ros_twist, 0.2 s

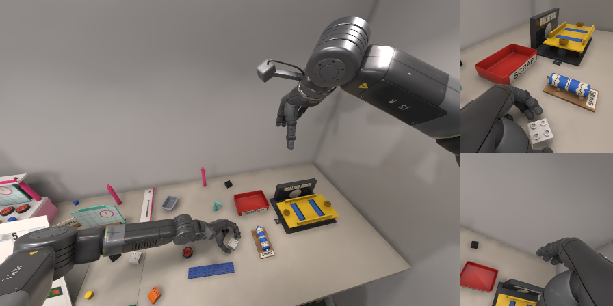R 477 -134 1258, 0 0 -100, 100 0 0, 96, tips 15 -12 123, 21 106 124, 4 106 125, -13 107 122, -28 104 102. L 382 3 819, -28 -51 -81, -88 48 0, 49, tips 15 -15 124, 24 -79 126, 6 -80 125, -10 -40 65, -21 -39 59. Base. Camera 80 3 1483, 80 3 -60, 3 -100 0

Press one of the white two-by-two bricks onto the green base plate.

right_twist: {linear: {x: 0.000, y: 0.000, z: 0.000}, angular: {x: 0.00, y: 0.00, z: 0.00}}
right_gripper: {position: 0.096}
right_thumb: {thumb_x: 0.000, thumb_y: 0.000, thumb_z: 0.000}
right_index: {index_x: 0.000, index_y: 0.000, index_z: 0.000}
right_middle: {middle_x: 0.000, middle_y: 0.000, middle_z: 0.000}
right_ring: {ring_x: 0.000, ring_y: 0.000, ring_z: 0.000}
right_little: {little_x: 0.000, little_y: 0.000, little_z: 0.000}
left_twist: {linear: {x: 0.006, y: 0.005, z: 0.031}, angular: {x: 0.00, y: 0.00, z: 0.00}}
left_gripper: {position: 0.049}
left_thumb: {thumb_x: 0.000, thumb_y: 0.000, thumb_z: 0.000}
left_index: {index_x: 0.000, index_y: 0.000, index_z: 0.000}
left_middle: {middle_x: 0.000, middle_y: 0.006, middle_z: 0.000}
left_ring: {ring_x: 0.000, ring_y: -0.002, ring_z: 0.008}
left_little: {little_x: 0.000, little_y: 0.000, little_z: 0.000}
cmd_vel: {linear: {x: 0.000, y: 0.000}, angular: {z: 0.00}}
